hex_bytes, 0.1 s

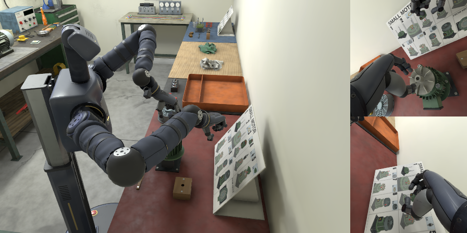R 153 631 852, 34 94 8, 49 -24 84, 10, tips 17 29 106, 18 64 108, 7 43 74, -10 41 66, -22 39 60. L -34 639 993, 0 100 1, -99 0 -12, 32, tips 15 -24 124, 24 -70 125, 7 -71 126, -10 -40 66, -22 -39 59. Base. Camera 873, -1 54 84, 100 1 0

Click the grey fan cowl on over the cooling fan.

800800800800800800E6180080080080080080080080080080080080080080080071F7EF812800800800AA5800800800800800800800800800800800800800800800800800800
